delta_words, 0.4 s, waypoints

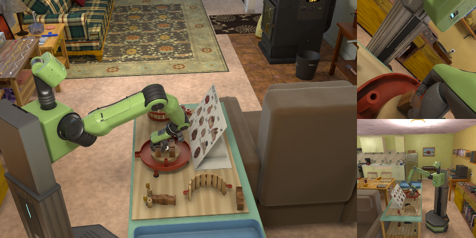R -118 1168 1432, -7 97 21, -100 -7 -3, 11, tips 15 29 124, 15 65 125, 7 45 63, -10 43 56. Base. Camera 1292, -1 57 82, 100 1 0

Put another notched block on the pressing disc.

R down 2 tipaway 0 close 11t505540480i509457475m500500500r500500500 B500500500
